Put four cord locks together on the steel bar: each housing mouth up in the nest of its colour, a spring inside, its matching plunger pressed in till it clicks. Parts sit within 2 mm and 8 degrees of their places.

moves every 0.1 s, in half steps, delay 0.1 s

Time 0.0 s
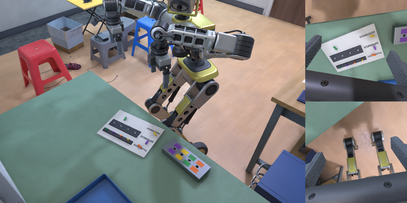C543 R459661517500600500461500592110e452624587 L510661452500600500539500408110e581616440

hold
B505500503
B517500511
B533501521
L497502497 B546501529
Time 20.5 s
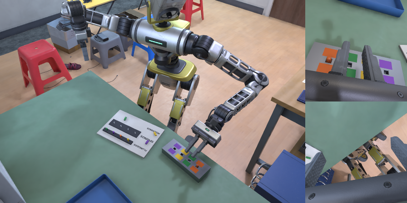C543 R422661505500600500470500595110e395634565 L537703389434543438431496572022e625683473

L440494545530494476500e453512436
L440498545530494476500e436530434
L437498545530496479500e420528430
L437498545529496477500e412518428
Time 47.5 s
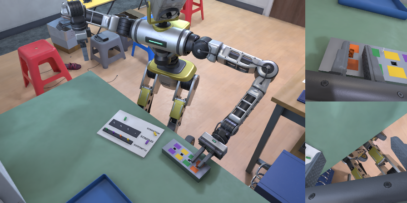C543 R422661505500600500470500595110e395634565 L544712382429526435433500574023e626661463

L521478498503496497500e516516530
L515470498509496490500e512484516
L499474501517498481500
L486482503523500475500
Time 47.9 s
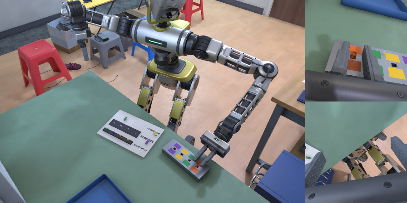C543 R423661505500600500470500595110e395634565 L547709382431530434431500572022e628663467

L483488506524500473500
L483490509526502472500
L485492508527500473500
L483496506528500472500e474450457
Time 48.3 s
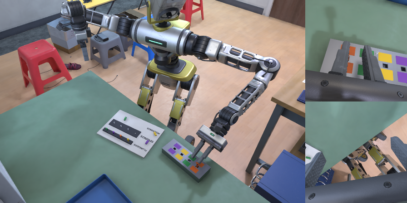C543 R422661505500600500470500595110e395634566 L544706383439554442431500573022e627657464

L483498506527500470500
L483500509527500470500
L483498506527500473500
L485502508527500473500
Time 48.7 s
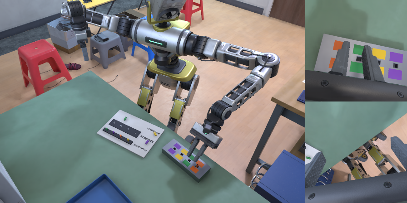C543 R422661505500600500470500595110e395634565 L540706385453576455431500573022e619645455

L485502508527500470500
L485502508527500470500
L482504508527500470500e430466461
L485508508527500473500
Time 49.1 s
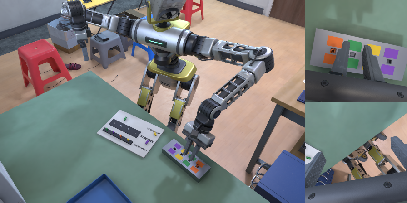C543 R422661505500600500470500595110e395634565 L537706386471591472431500573022e606633446

L485508508527500473500
L486508506524500473500
L487510505523500475500
L494512503516500482500
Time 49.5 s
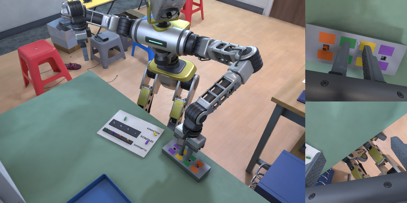C543 R422661505500600500470500595110e395634565 L533708388490599491431500573022e590629438

L496512502511500488500
hold
hold
hold
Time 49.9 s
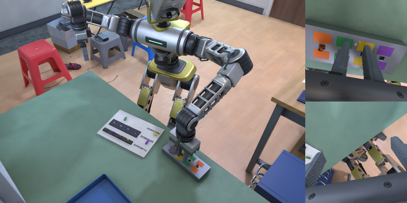C543 R422661505500600500470500595110e395634566 L532710389500600500431500573022e581629435

L501510501500500500494
L501520501
L500522500
L500516500
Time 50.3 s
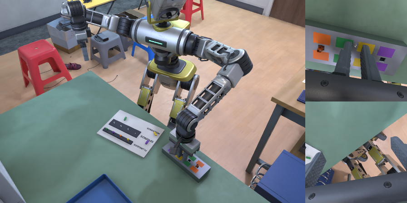C543 R422661505500600500470500595110e395634565 L532712389500600500431500573016e581630435

hold
L500502500
hold
L500500500500500500490
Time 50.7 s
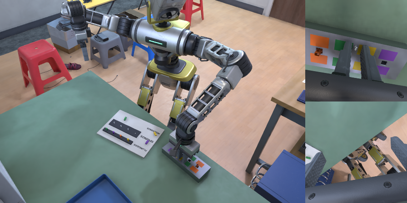C543 R422661505500600500470500595110e395634565 L532714389500600500431500573016e581631435

hold
hold
hold
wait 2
L501490499
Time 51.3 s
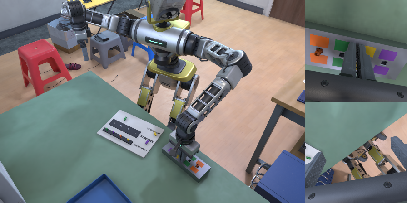C543 R422661505500600500470500595110e395634565 L532714389500600500431500573004e581631435

L503480497497500503500
L512472492492500509500
L526472489485500516500
L542480481481500521500
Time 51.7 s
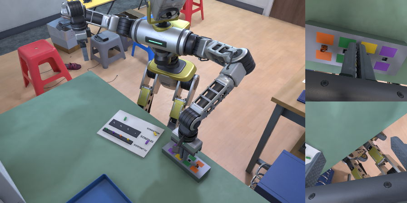C543 R422661505500600500470500595110e395634565 L534709388496600496431500573004e584629436

L550488478478500524500
L549498479480500522500
L540506483483500519500
L528512487486500512500
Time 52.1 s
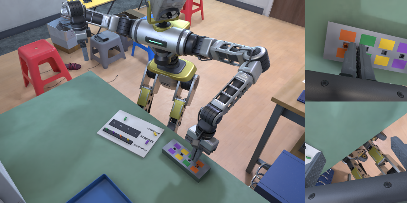C543 R423661505500600500470500595110e395634565 L544707383479596481431500573004e601632443

L515514492492500506500
hold
hold
hold
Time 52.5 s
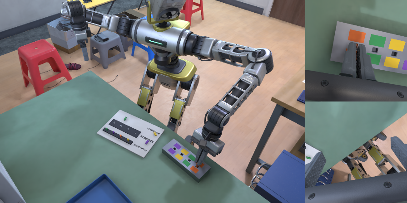C543 R422661505500600500470500595110e395634566 L547710382475594476431500573004e607635446

L500504500
L501508499
L503508500
L501506501
L501504501e504508501
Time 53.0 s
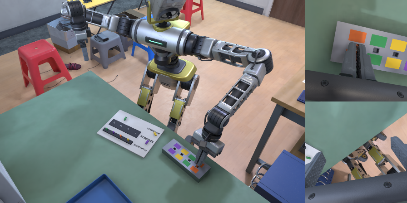C543 R422661505500600500470500595110e395634566 L547711382475594476431500573004e607636445

L501502501501500499500
L501502501511500491500
L499502499519500482500
L497502497522500476500e432468468
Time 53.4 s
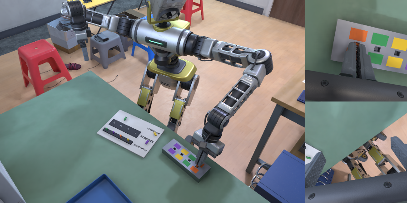C543 R423661505500600500470500595110e395634565 L548711382478595479431500573004e605636444

L499502499522500476500
L499502499520500478500
L499504499520500481500
L499502499511500488500
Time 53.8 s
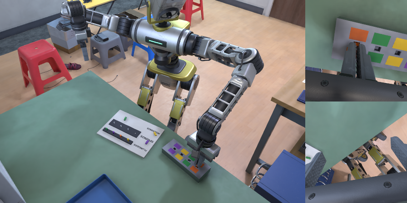C543 R422661505500600500470500595110e395634565 L547712382494600495431500573004e591631438

L500502500504500496500
hold
hold
hold
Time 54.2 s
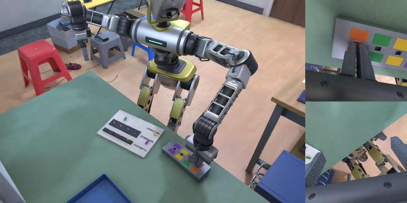C543 R423661505500600500470500595110e395634565 L547712382500600500431500573004e587631436

hold
L500500500
L500500500500500500518
hold
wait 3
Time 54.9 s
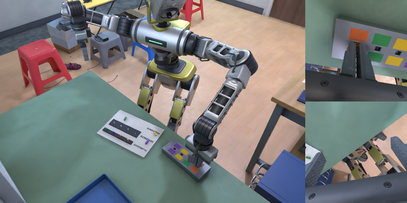C543 R422661505500600500470500595110e395634566 L547712382500600500431500573004e587631436

hold
hold
hold
hold
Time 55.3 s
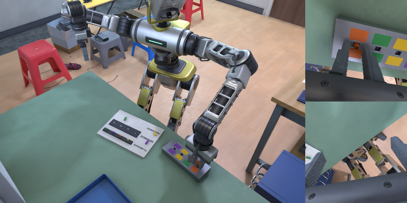C543 R422661505500600500470500595110e395634566 L547712382500600500431500573022e587631436

hold
L500488500
L500472500
L500450500
L500438500
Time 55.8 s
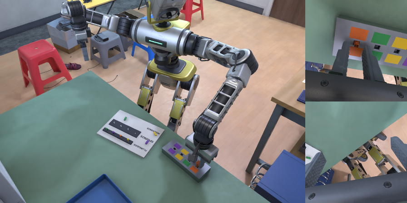C543 R422661505500600500470500595110e395634565 L547709382500600500431500573022e587630437

L500446500
L499464501
L500482500
hold
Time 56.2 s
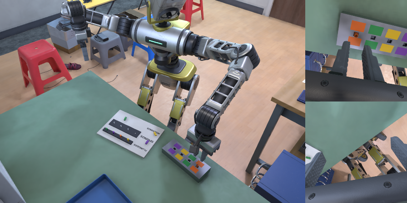C543 R422661505500600500470500595110e395634565 L547699382500600500431500573022e588626439

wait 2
L500500500
L504498498500498500500
L511494497497496500500
L518490495496492502500
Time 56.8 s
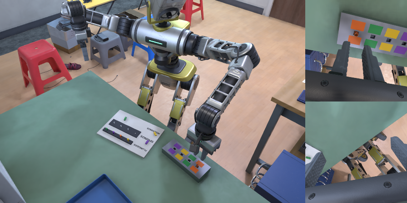C543 R422661505500600500470500595110e395634565 L547698382500600500431500572022e588626439

L527486494496488502500
L535484491496486502500
L541480491496482502500
L548478492496480504500
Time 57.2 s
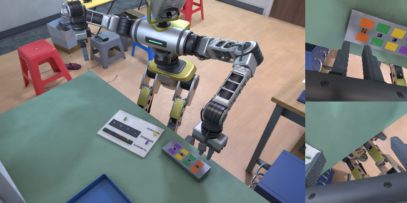C543 R422661505500600500470500595110e395634565 L553695380499600497426501567022e592625441

L555478493495478506500e535492524
L559480494495474506500e538492527
L562480497495472506500e541496529
L565482500495470509500e545502530
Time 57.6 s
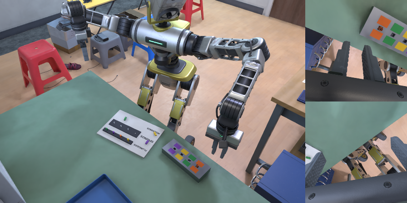C543 R422661505500600500470500595110e395634565 L564690379496600493415500553022e600624445

L565486503495468512500e548508533
L564492507496468513500e548512533
L561500510499468516500e548520533
L554508512501466517500e547528532
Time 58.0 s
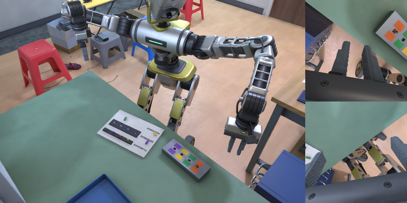C543 R422661505500600500470500595110e395634565 L578687379490599488406494532022e610625452

L546516515501466520500e545532533
L535522515502468521500
L523528516505470524500
L509536517507472525500
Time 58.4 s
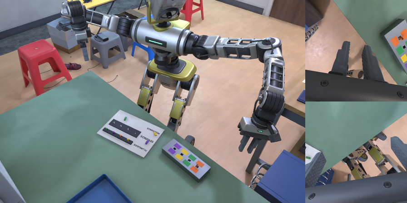C543 R422661505500600500470500595110e395634566 L588690382479596485402480508022e620632459

L491540516508474527500
L472540513510476528500e517558511
L455540511511480529500e512566505
L438540509511486529500
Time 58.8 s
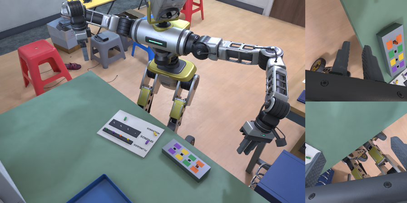C543 R422661505500600500470500595110e395634566 L586698385463592485409461488022e626645463

L421534507513490528500e495568487
L405526506513492528500e485566481
L388516504511498526500e475560471
L379512506513502525500e464558465
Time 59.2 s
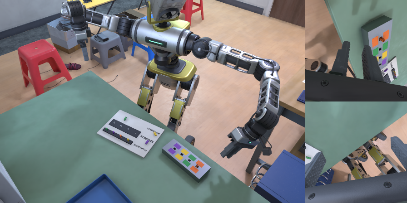C543 R422661505500600500470500595110e395634565 L570705387445583489421444476022e625659461

L367508509512508522500e453554457
L355506514511514518500e440552450
L345504519505522513500e427544444
L341506526502530507500e415536442
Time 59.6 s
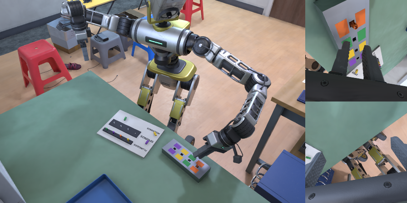C543 R423661505500600500470500595110e395634565 L542708389433574500429435474022e614671452

L347504531500532503500e407524442
L356502537496534499500e401518448
L365498545491536495500e402504454
L375496548490536491500e402494459
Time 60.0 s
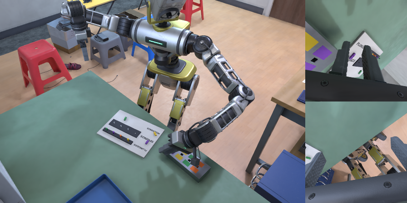C543 R422661505500600500470500595110e395634565 L509709396433572516426433491022e595677440

L388492552489534485500e402482465
L402492554489532482500e404476472
L416490554488530478500e408468479
L432490551485528475500e411466484
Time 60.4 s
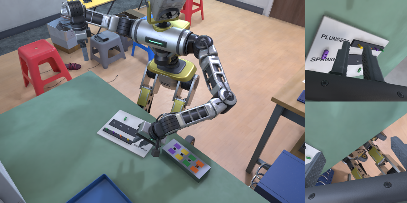C543 R422661505500600500470500595110e395634565 L485707407446580526421441516022e573674432

L445486545483526471500e419458491
L458486540482522470500e428454496
L469484531480516471500e435456500
L477484525479514473500e442458504
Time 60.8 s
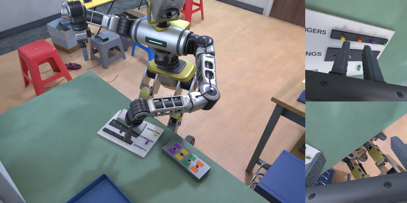C543 R422661505500600500470500595110e395634565 L472705417469592524416462538022e556665430

L485484519480510474500e446458505
L489484515481508477500
L492484509482506481500
L495486506485504484500
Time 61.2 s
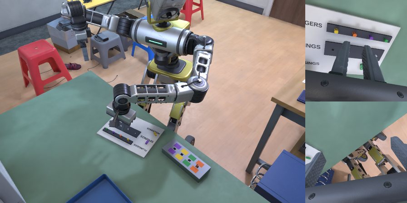C543 R422662505500600500470500595110e395634565 L469701421489599511414485549022e544657432

L496488504488502486500
L497490503490502491500
L499494501494502495500
hold
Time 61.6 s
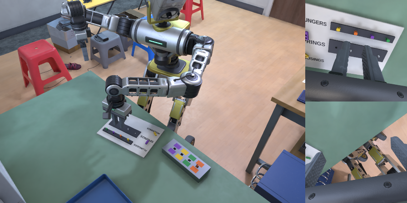C543 R422661505500600500470500595110e395634565 L467699422499600501415498552022e539653433

hold
L500512500
L500526500
L501548499
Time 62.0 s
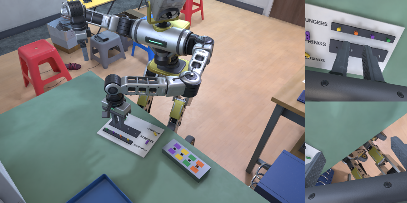C543 R422661505500600500470500595110e395634565 L467699423500600500415500552022e538653433

L501560499
L500554500
L500534500
L500516500499500499500
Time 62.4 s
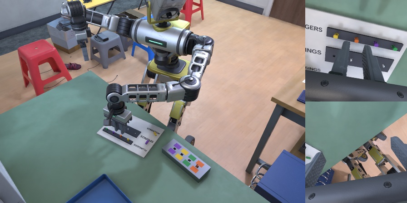C543 R422661505500600500470500595110e395634565 L468710422500600500415500552022e539658433

L500506500
hold
hold
L500512500
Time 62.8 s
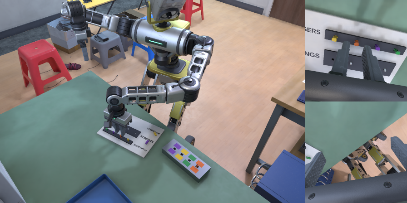C543 R422661505500600500470500595110e395634565 L468712422501600500415501552022e539659433

L499522501
L499524501
L500520500
hold
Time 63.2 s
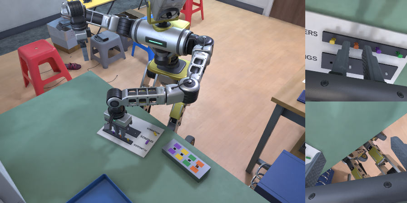C543 R422661505500600500470500595110e395634565 L467716423501600500415501552022e538661434

hold
L500500500
L500500500501500501478
hold
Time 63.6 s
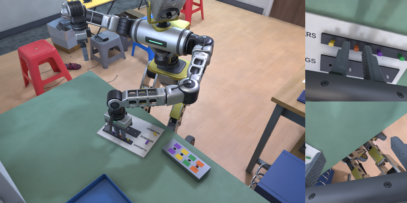C543 R422661505500600500470500595110e395634565 L468717423501600500415501552022e539662434

hold
hold
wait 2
L500486500
L503470497
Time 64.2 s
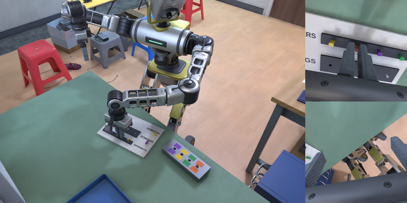C543 R422661505500600500470500595110e395634565 L468717423500600500415500552008e539662434

L521452489496502499500
L544442478493504499500
L571446467492506500500
L589460456489508501500
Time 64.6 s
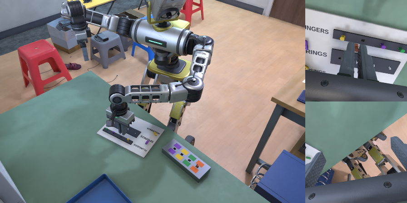C543 R422661505500600500470500595110e395634565 L472708420500600497416502554008e543657432

L597472450487510499500
L598480451487510496500
L598486451487510496500
L600490450486508498500e594490507
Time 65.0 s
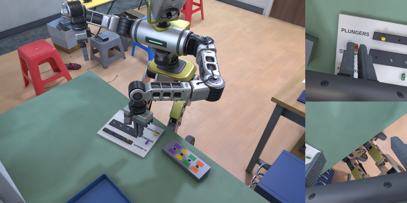C543 R422661505500600500470500595110e395634565 L492701410500599488419507559008e563654429

L601494449487508499500e591488513
L601498451489510498500
L601502451487510496500
L600504450487508496500
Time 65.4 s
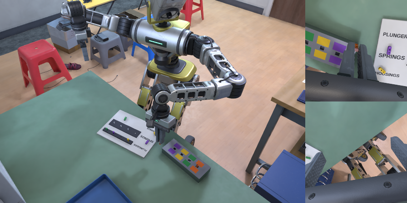C543 R422662505500600500470500595110e395634566 L513700399500598479424513563008e582652431

L600508450487508496500
L598512451487508496500
L593520455487508496500
L580526459489508498500
